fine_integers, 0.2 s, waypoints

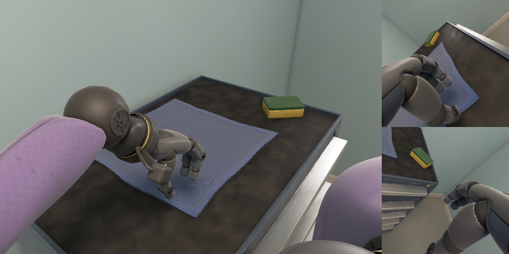R 373 -131 160, 0 0 -100, 100 0 0, 83, tips 17 -11 104, 26 92 107, 7 92 107. L 368 338 72, 6 -6 -100, -72 69 -8, 34, tips 17 -16 106, 26 -66 107, 7 -66 107. Camera -2 353 407, 84 -8 -53, -11 -99 -2
37335,-13053,16045,-22209,-22201,6,8260,1668,-1084,10422,2632,9176,10656,718,9175,10656,36805,33840,7230,-12237,28599,-1149,3436,1658,-1563,10555,2632,-6559,10654,718,-6560,10653

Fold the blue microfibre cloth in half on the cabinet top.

37280,-13155,16102,-22218,-22202,16,8260,1666,-1081,10422,2632,9174,10657,718,9174,10657,36757,33786,6991,-11987,28701,-1290,3527,1696,-1420,10555,2632,-6480,10658,718,-6572,10681
